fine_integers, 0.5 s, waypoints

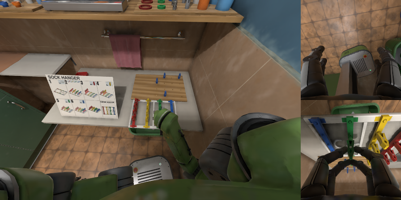R 374 -138 901, 51 -13 -85, 25 97 0, 11, tips 19 -13 146, 18 14 146, -18 4 143, -18 -6 143. L 83 440 684, 0 0 -100, 91 -42 0, 126, tips 18 74 147, 18 -74 147, -18 -74 147, -18 74 147. Base. Head -12 54. Camera 102 -14 1471, 57 -12 -81, -20 -98 0
37370,-13789,90056,3277,25667,-892,1106,1881,-1348,14608,1842,1358,14634,-1842,405,14277,-1842,-620,14316,8282,43965,68398,26472,16874,50,12610,1842,7399,14658,1842,-7396,14661,-1842,-7406,14654,-1842,7406,14655,0,0,0,-2017,9490

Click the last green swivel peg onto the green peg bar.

37345,-13769,88791,3237,25715,-980,0,1875,655,13611,1842,-1547,13037,-1842,-1633,13087,-1842,1283,13217,8334,43979,68378,26531,16799,21,12610,1842,7400,14657,1842,-7396,14661,-1842,-7409,14653,-1842,7408,14653,-78,14,2,-2015,9489
